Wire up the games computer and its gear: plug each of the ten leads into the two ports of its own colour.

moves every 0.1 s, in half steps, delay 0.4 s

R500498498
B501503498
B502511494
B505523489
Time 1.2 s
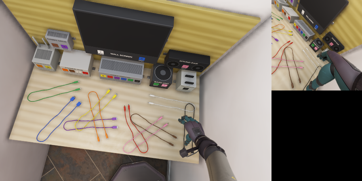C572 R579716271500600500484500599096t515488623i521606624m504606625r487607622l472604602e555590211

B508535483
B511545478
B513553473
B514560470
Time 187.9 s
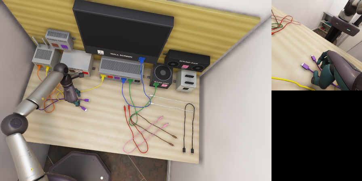C572 R437780324525597502507500400011t517528606i518565608m506544574r490540566l479539559e389705272

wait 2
R516508498500502502500
R529518499502504501500e517518510
R543528500502508501500
R546534502502508501500
R537532502
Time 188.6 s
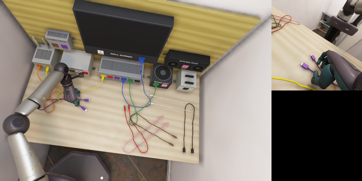C572 R436780324525597501506499400011t517528606i518565608m506544574r490540566l479539559e390706273

R527530500500504500500
R514526499500502500500
R510524498
R506516499
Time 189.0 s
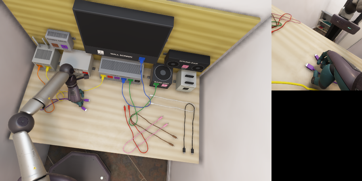C572 R442785325524597501502500400011t517528606i518565608m506544574r490540566l479539559e393709275

hold
hold
R501500498t500505500i500495500
hold
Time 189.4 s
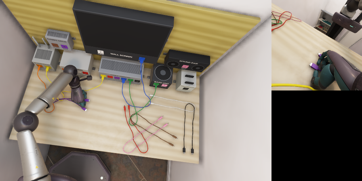C572 R445789325524597500501500400011t517528606i518565608m506544574r490540566l479539559e396712276

R501502498i500495500
Ri500495500
Rt500500499i500497499
Rt501507496i502491495m500500497r500500498l500500498
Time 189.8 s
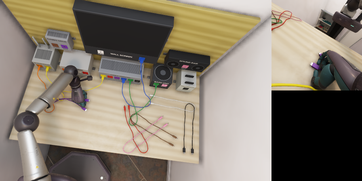C572 R445790325524597500501500400008t517530606i518563608m506544574r490540566l479539559e397713276

Rt502514492i503486491r500500497l501500497
Rt502516492i503485491m500500497
R501500498t502518491i503483490m500500497r500500497l501501497
Rm500500497r500500497
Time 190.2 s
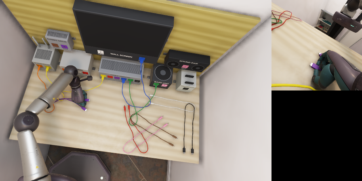C572 R445790325524597500500500400005t517532606i518560608m506544574r490540566l479539559e397713276

Rm500500497l500500498
Rm500500497r500500497l500500498
hold
Ri503482489m500500497r500501497l500501498
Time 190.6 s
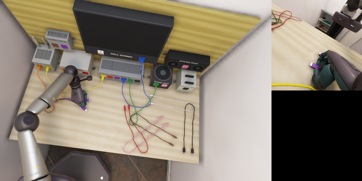C572 R445790325524597500501500400003t518533606i519560608m506544570r490540562l479540555e397713276

hold
hold
R501490498m500501498r499501499l500501499
R501476498
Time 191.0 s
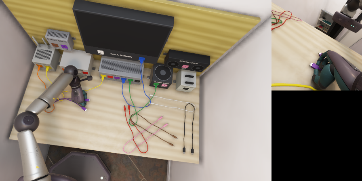C572 R445790325524597500501500400003t518533606i519560608m507544566r490540559l479540553e397713276

R501458498500498500500t502516491i503484490l500501499
R501442498500494500500t501511494i501488493m500501499r500501499
R501420498500488500500t501508496i502491495m500501499
R506402499500482498500r500501499
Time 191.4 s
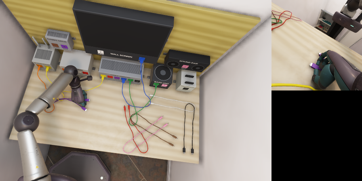C572 R445789325524597500500500400003t518533606i519559608m507544564r490541557l478541552e397713276

R512390499501472498500r500501499e468446479
R523394501501464496500
R536416504501458496500
R547444508499454494500
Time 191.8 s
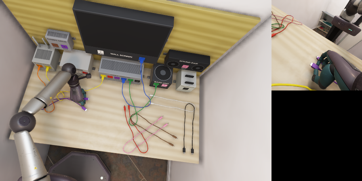C572 R445780325524597501504500400004t518533606i518559608m506546562r490542556l478542551e395708275

R556474510499452494500
R560492511501452494500
R564504510501452496500
R564508510503450495500t501510494i502489493
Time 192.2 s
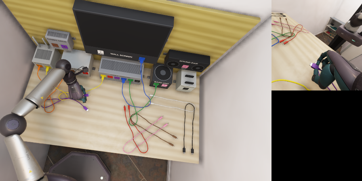C572 R449764326525597507523501403004t518533606i519559608m506546562r490543555l478542551e390699271

R566510509503450495500t501512493i502487492
R564510510503450495500t501514493i501485491
R566510511503452495500t501515492i500484490
R566510511503452495500t502517490i499483488
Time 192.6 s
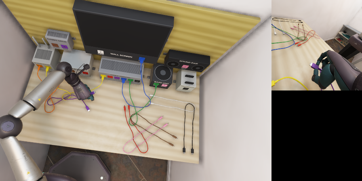C572 R458763328525596513548499412004t518533606i519559608m506546562r490543555l478542551e387696269

R566512511503452495500
R566510509503450495500t504517490
R566510511505450495500
R566510511505450497500
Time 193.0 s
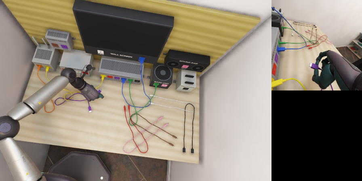C572 R468765330522595521570499429004t517533606i521559609m506546562r490543555l478542551e386694268

R567512513505452497500
R566514518505452497500
R559516525505458497500
R552520537504462499500
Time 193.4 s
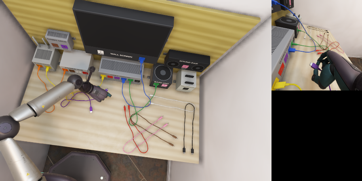C572 R479767333518594528587498451004t519533607i519559608m506546562r490543555l478542551e387691267

R540526548504470499500
R532530556502476500500t501516491i503484490
R521528555502484500500t501513493i502486492
R513524546502490500500t500511494i502488493
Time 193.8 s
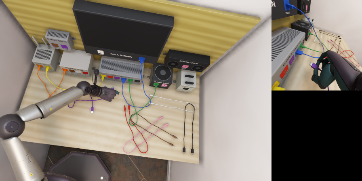C572 R488769337511593534597498474004t519533607i519559608m506546562r490543555l478542551e394687269

R507514529t500507496i501491495
hold
hold
hold
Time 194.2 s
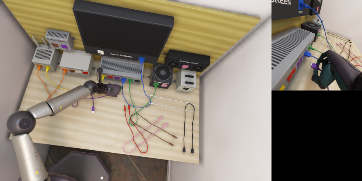C572 R493774345507593536599498487004t519533606i520559609m506546562r490543555l478542551e403688272

hold
hold
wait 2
R500498502496498501500
R501498504492494502500
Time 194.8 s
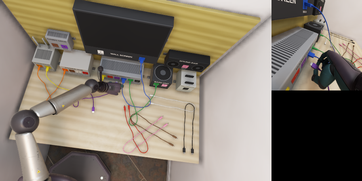C572 R493775348506593536599498488004t519533607i518559608m506546562r490543555l478542551e405691274

R501498506488492503500
R503498505486492503500
R502498508484492502500
R502498510484490502500
R500498510484490502500
R502498510486492501500
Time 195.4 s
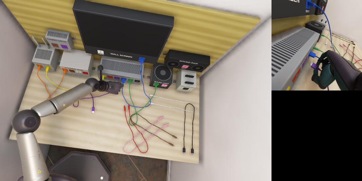C572 R493776349505594532600498491004t519533607i518559608m506546562r490543555l478542551e407691274

R503498514490494502500
R504500518494496501500
R503500514
hold
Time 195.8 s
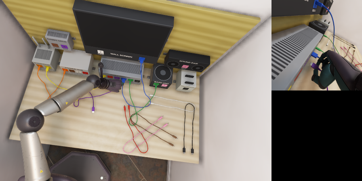C572 R493775350502597524600499496004t519533607i518559608m506546562r490543555l478542551e410691275

hold
Rt499509495i502490493
Rt500511494i503488492
Rt500513493i503486491
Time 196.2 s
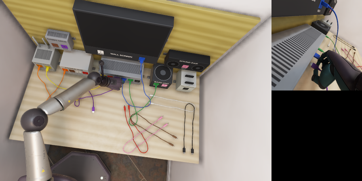C572 R494776352501598520600499498004t519533607i518559608m506546562r490543555l478542551e413692276

Rt500516491i503484489
Rt501517490i502483488
Rt501516492i502484490
Rt501515492i502485490
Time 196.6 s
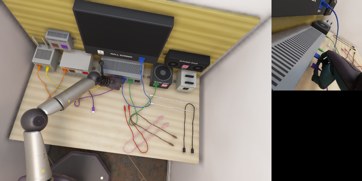C572 R493776353501598520600499498004t518533606i520559608m506546562r490543555l478542551e413693276

Rt501510494i502489493
Rt501507496i502491495
Ri501491495
hold
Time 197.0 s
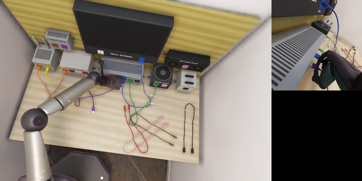C572 R493776353501598521600499498004t517533607i518559608m506546562r490543555l478542551e413693276

Rt500509495i502489494
Rt500507496i502491495
Ri501491495
hold
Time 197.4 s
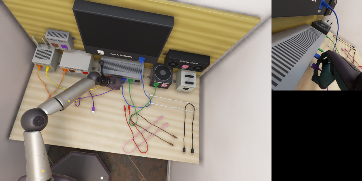C572 R493776353501598521600499498004t518533607i519559608m506546562r490543555l478542551e413693276

hold
hold
hold
R502498500500502500500
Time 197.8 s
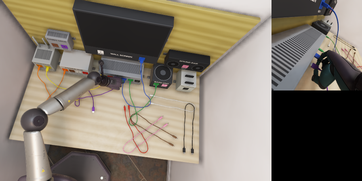C572 R493776353501598521600499498004t518533607i518559608m506546562r490543555l478542551e413693276

R502498501500504500500
R502500501500506500500
R503500503500506500500
R501500506
R502500508t500510495i502490494
R501500506502500501500t500511494i503488493
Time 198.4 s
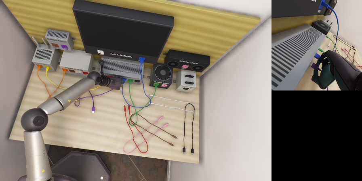C572 R494776353501598521600499498004t518533607i518559608m506546562r490543555l478542551e413693276

R503500503504500501500t500513493i503486491
R502498501506500501500t501515492i503485490
R501500504506500501500t501517491i501483489
R500500502506500501500t502518490i503482488
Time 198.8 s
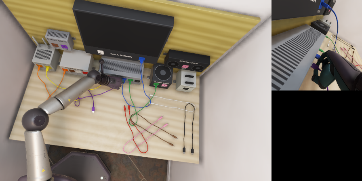C572 R494775354502598520600499495004t518533607i518559608m506546562r490543555l478542551e413695276

R500498500506500501500
R500498502506498501500
R500498500506498501500
R500498500506498501500
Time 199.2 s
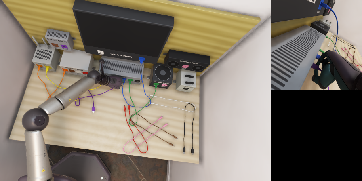C572 R494775355502597523600499494004t517533607i518559608m506546562r490543555l478542551e413695276

R500498500506500501500
R500498502506500501500
R500498502506500501500
hold
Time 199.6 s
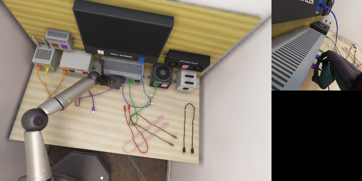C572 R494775355502597526600499495004t517533607i519559608m506546562r490543555l478542551e413694276

hold
hold
R500498502502500500500
R500498502502502500500
